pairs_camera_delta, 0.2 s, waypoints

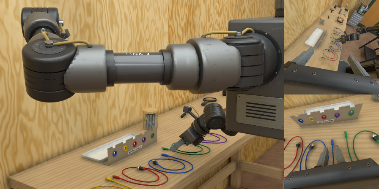R 127 203 1467, -64 60 48, 46 -20 86, 22. L -155 -43 1137, 46 42 78, 87 -5 -49, 110. Camera 570, -2 -98 -22

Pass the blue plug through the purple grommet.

R: position x=-6 y=+6 z=+6 grip=-3 | L: position x=+0 y=+0 z=+0
